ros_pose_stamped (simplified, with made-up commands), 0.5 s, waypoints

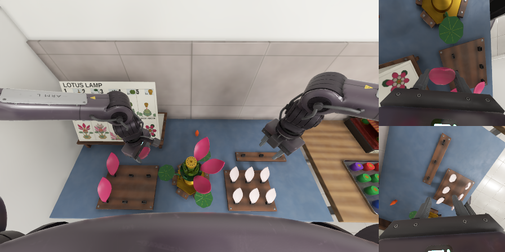R 384 -300 230, 0 0 -100, -86 -51 0, 52. L 406 196 152, 1 1 -100, -93 38 -1, 58. Base. Head 0 54. Camera 129 -1 741, 58 0 -81, 0 -100 0
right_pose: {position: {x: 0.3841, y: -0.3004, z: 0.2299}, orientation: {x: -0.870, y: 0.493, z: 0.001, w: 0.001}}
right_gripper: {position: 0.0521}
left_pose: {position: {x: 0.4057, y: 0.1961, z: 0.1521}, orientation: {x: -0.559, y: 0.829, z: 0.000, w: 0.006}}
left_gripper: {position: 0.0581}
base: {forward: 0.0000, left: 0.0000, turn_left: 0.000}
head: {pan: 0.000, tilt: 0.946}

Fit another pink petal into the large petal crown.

right_pose: {position: {x: 0.3837, y: -0.3006, z: 0.2295}, orientation: {x: -0.870, y: 0.493, z: 0.001, w: 0.001}}
left_pose: {position: {x: 0.4088, y: 0.1553, z: 0.1733}, orientation: {x: -0.125, y: 0.992, z: 0.006, w: 0.012}}
left_gripper: {position: 0.0482}
base: {forward: 0.0001, left: 0.0000, turn_left: 0.000}
head: {pan: 0.002, tilt: 0.946}
